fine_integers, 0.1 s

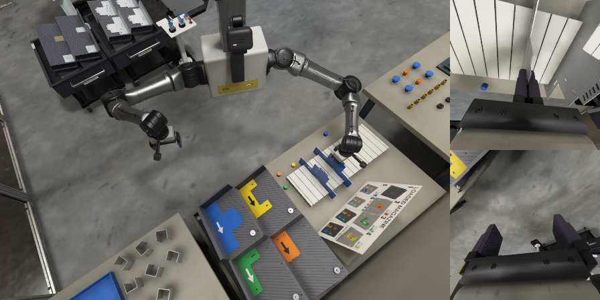R 420 -360 451, 0 0 -100, 0 -100 0, 94. L 509 448 143, 1 -2 -100, 42 -91 2, 1. Base. Camera 962 -119 1385, -45 0 -89, 15 98 -8
41963,-36044,45095,-31414,10,-6,9400,50893,44844,14334,30435,6769,48,135,0,0,0

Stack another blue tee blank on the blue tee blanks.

41960,-36048,45097,-31415,11,-5,9400,50796,44868,15534,30436,6790,46,0,2,-4,0
